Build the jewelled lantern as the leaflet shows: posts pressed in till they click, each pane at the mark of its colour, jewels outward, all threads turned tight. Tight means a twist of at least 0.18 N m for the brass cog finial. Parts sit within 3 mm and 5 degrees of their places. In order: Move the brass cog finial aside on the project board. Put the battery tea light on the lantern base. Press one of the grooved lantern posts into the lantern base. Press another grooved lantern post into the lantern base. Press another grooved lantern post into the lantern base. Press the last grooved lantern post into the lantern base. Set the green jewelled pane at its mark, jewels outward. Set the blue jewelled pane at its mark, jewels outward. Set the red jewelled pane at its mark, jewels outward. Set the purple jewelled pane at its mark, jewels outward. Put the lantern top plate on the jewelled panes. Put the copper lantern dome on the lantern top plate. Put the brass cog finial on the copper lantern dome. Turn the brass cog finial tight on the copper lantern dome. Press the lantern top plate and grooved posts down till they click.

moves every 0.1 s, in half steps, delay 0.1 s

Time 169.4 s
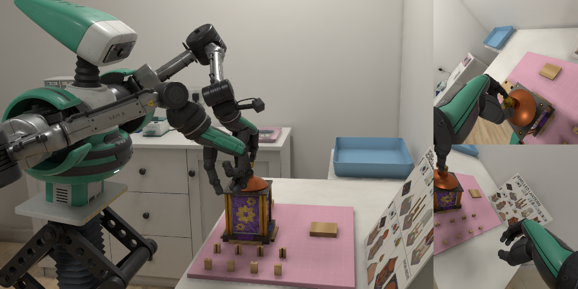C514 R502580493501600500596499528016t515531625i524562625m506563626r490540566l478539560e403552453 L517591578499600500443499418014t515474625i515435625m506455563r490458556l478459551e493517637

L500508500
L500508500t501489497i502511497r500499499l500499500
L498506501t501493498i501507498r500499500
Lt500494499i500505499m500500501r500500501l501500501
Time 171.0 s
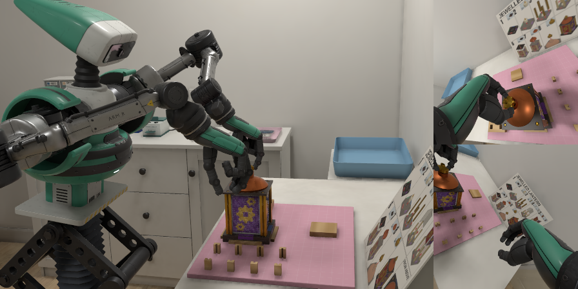C514 R502580493501600500596499528016t515531625i524562625m506563626r490540566l478539560e403552453 L518593578499600500400499499014t515474624i515435625m507455563r490457556l478459551e491521658

L500502500497588499500
L502500499497588499500
L502502499497588499500
L503502501498588501500
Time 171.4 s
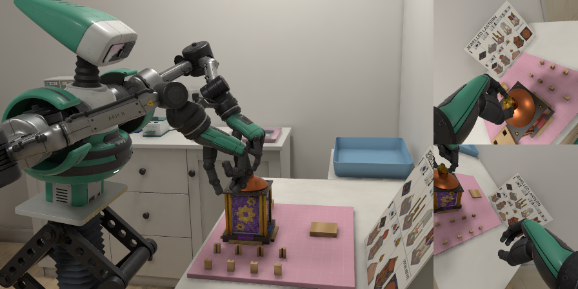C514 R502580493501600500596499528016t515531625i524562625m506563626r490540566l478539560e403552453 L518593577499600500419499558014t515474624i516435625m507455563r490457556l478459551e486530674

L503502501498588501500
L503502501497588499500
L503502501496586500500
L502502499498586501500
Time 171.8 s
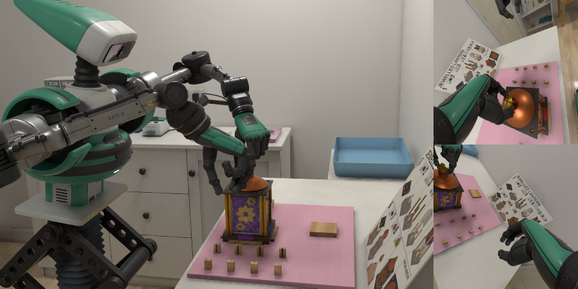C514 R502580493501600500596499528016t515531625i524562625m506563626r490540566l478539560e403552453 L518593577500600501469499595014t516474624i516435625m507455563r490457556l478459551e484537680

L502502499498588501500
L500502500498588501500
L500504500498588501500
L499504498498588501500
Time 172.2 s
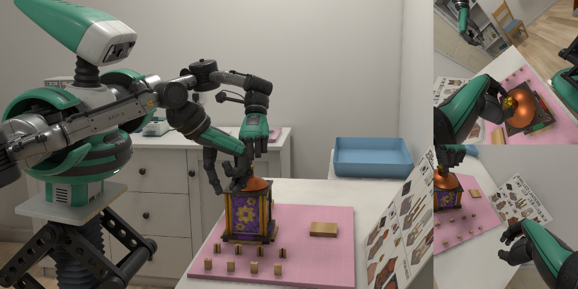C514 R502580493501600500596499528016t515531625i524562625m506563626r490540566l478539560e403552453 L518593577500600500529500596014t516474624i516435625m507455563r490457556l478459551e490544675

L499502498498588501500
L499502498498590501500
L499504498500590500500
L497504499500588500500
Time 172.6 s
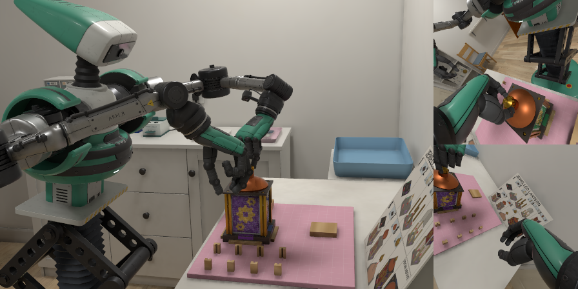C514 R502580493501600500596499528016t515531625i524562625m506563626r490540566l478539560e403552453 L517593577500600499580501559014t516474624i516435625m507455563r490457556l478459551e497548663

L497502499500588500500
L497502499500588500500
L497502499502588499500
L497502499502590499500
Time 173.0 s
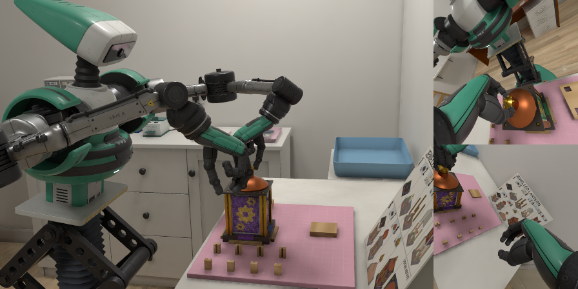C514 R502580493501600500596499528016t515531625i524562625m506563626r490540566l478539560e403552453 L517593578499600498600501502014t516474624i516435625m507455563r490457556l478459551e502550648

L497502499502590499500
L499502498500580500500
L499502498502550499500
hold
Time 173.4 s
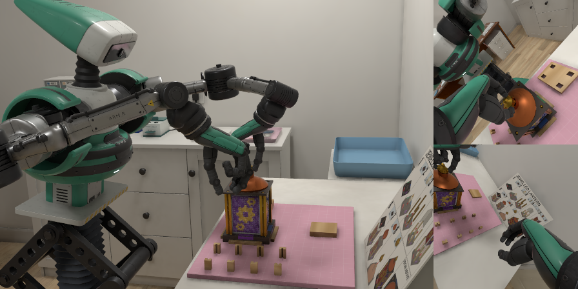C514 R502580493501600500596499528016t515531625i524562625m506563626r490540566l478539560e403552453 L517593578499600499584500446014t517474624i516435625m507455563r490457556l478459551e503545636

hold
L500500500500500500500t499489498i501511497
L500498500t500495499i501505499e497486499
L499498498t501500500i501500500e495476496
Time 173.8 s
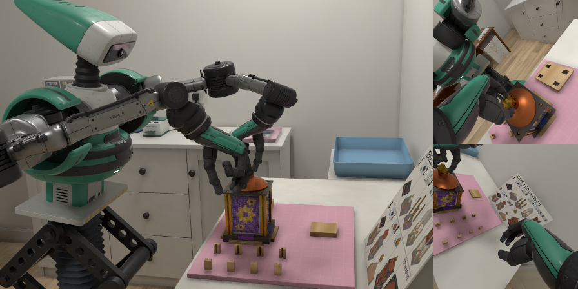C514 R502580493501600500596499528016t515531625i524562625m506563626r490540566l478539560e403552453 L517593578499600499582500443014t517474624i515435625m507455563r490457556l478459551e503543635

L499496498t500501500i500499500
L500496500501494502500t500502500i500499500
L500498500501458502500t500502500i500499500e497482511
L500498500501416502500t500503500i500497500
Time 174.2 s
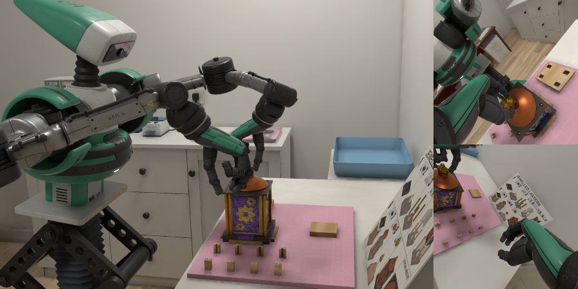C514 R502580493501600500596499528016t515531625i524562625m506563626r490540566l478539560e403551453 L517593577499600500585501447017t517476624i516432626m507455563r490457556l478459551e502540634

L500496500502394499500t499509500i500491500m500501505r500500503l501502502
L501498502501390502500t498507500i499491499m500502507r500502506l500502505
L503500501500390500500t498504500i499494499m500501508r500501504l501502505e483500588
L503498501500390500500t499500500i499499500m500500506r500503504l500501503
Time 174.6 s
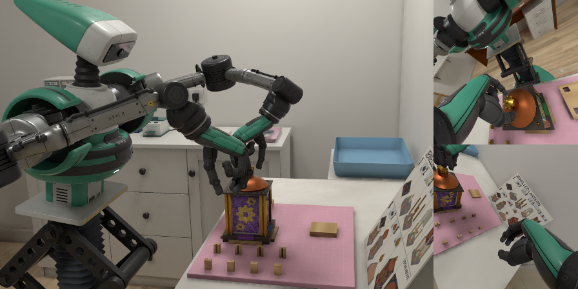C514 R502580493501600500596499528016t515531625i524562625m506563626r490540566l478539560e403551453 L517593577499600500598501518028t516483624i515423625m507457568r490458560l478461554e501539645

Re500504500 L500498500500390500500i500501500m500500504r500502504l500500502e465488596
L501498502498390501500m500500503l500500502
L501498502498390501500e452480584
L501498502498390501500r500499502l501500502
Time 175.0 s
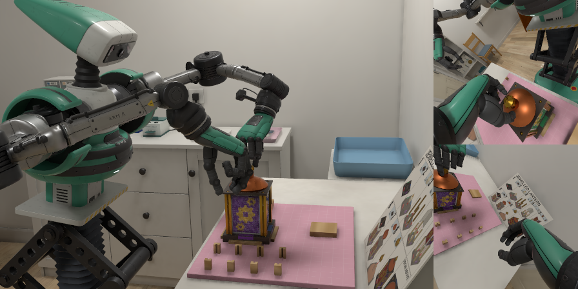C514 R502580493501600500596499528016t515531625i524562625m506563626r490540566l478539560e403552453 L518593577499600501557500582028t515483624i515424625m507457574r490460565l478461557e495537664

L501496502500394500500e450466556
L500498500500398500500
L499496498499408498500l500500501e457438516
L497496499497420499500
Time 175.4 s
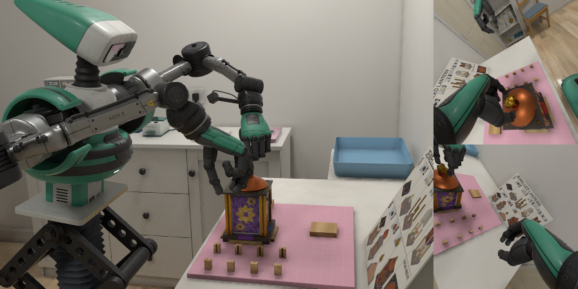C514 R502580493501600500596499528016t515531625i524562625m506563626r490540566l478539560e404552453 L518593577498600500486499599028t515483624i515424625m507457574r490460566l479461559e485530676

L498498501500426500500
L498500501503428501500e483450480
L500498500502426499500e500480482
L500498500502424499500e517506484
